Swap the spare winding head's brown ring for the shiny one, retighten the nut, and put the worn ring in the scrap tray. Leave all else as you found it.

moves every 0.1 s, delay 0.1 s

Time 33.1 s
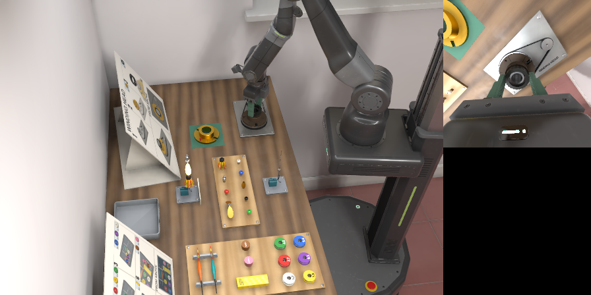C546 R527817608500600500550500586051e548671585

R501491500
R500483500
R497481501
R492483503
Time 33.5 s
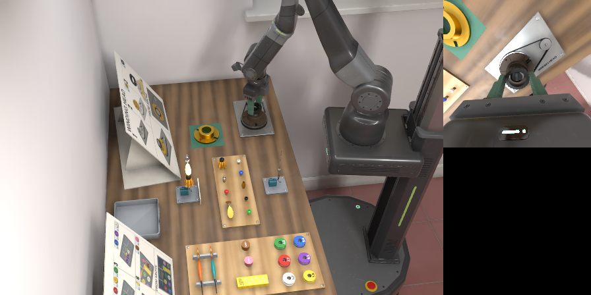C546 R527812608500600500551500586051e553668584

R481489507500501500500
R469495511
R457500515500502500500
R449503517500503500500
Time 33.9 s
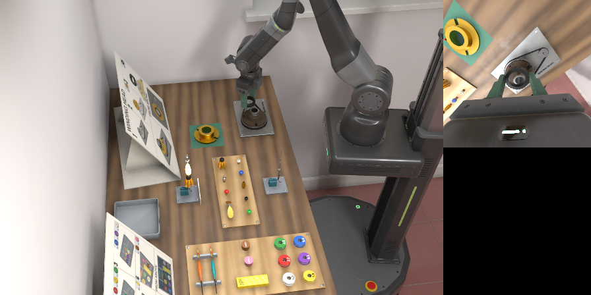C546 R516809612500600500551500586051e550670585

R450511517
R457520515500502501500
R473531510500502501500
R488538504501502501500
